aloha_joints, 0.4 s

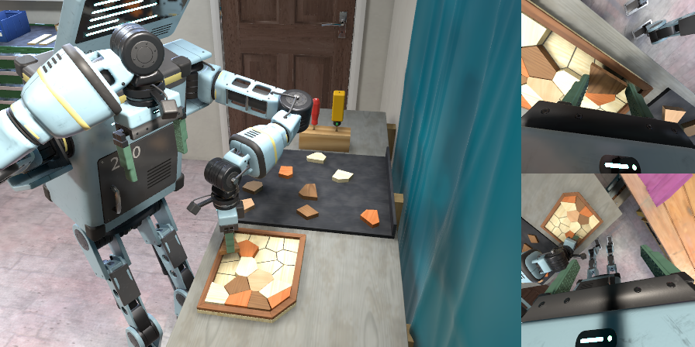R joints 130 35 -77 97 -63 113 -109, 399 -167 447, 0 0 -100, 0 -100 0, 110. L joints 94 23 -100 116 75 -82 -36, 343 52 65, 1 -1 -100, -75 66 -1, 66. Torso joints 492. Base. Camera 998 -584 877, -54 64 -55, 78 63 -3
[1.633, 0.410, -1.742, 2.030, 1.307, -1.425, -0.634, 0.60, 2.274, 0.612, -1.348, 1.698, -1.094, 1.977, -1.909, 1.00, 0.492, 0.000, 0.000, 0.000]

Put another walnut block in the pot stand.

[1.625, 0.410, -1.747, 2.023, 1.296, -1.418, -0.636, 0.55, 2.274, 0.612, -1.348, 1.698, -1.094, 1.976, -1.909, 1.00, 0.492, 0.000, 0.000, 0.000]
